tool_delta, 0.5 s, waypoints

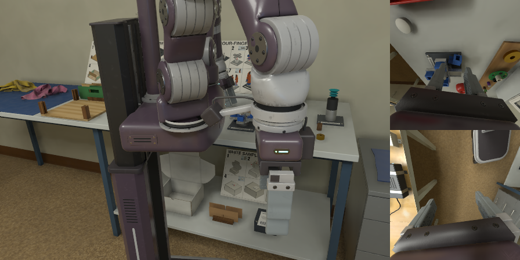R 100 276 367, 0 100 0, 12 0 99, 94. L 153 461 1403, 30 93 -22, 59 1 81, 45. Base. Camera 557, -2 39 92, 100 5 0

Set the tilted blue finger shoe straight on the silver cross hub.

R500500500 L509507503501492504500 B500500500
